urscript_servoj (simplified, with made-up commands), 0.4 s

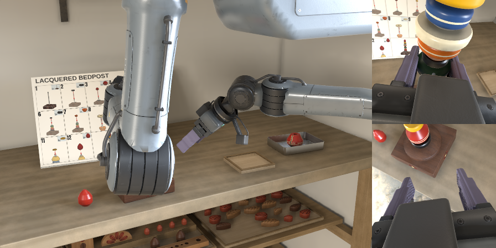R joints -4 14 -37 106 -8 -49 14, 440 10 155, 57 42 -71, 59 -81 -1, 72. L joints -8 10 -11 109 -14 -22 10, 550 118 271, 88 -40 -26, -41 -91 0, 48. Torso joints 577. Base. Camera -583 509 566, 86 -41 -30, -43 -90 -2
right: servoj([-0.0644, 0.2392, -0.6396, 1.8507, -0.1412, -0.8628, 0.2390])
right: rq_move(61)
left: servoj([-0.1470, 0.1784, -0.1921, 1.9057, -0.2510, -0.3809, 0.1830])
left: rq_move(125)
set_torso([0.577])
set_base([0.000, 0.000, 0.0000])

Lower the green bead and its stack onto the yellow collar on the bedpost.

left: servoj([-0.1508, 0.1711, -0.2041, 1.8051, -0.2286, -0.2825, 0.1460])
left: rq_move(152)
